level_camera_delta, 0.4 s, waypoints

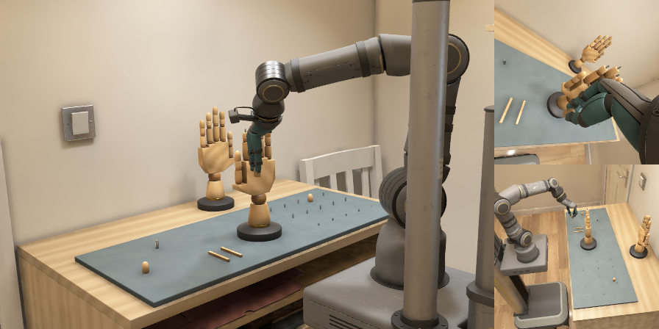R 12 265 1207, 0 100 0, -20 0 98, 5, tips 12 28 105, 20 44 106, 6 47 105. Base. Camera 474, -1 21 98, 100 3 0

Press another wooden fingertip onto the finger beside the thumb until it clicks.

R500430520501462500495t504513496i499497498m499496498 B501500500
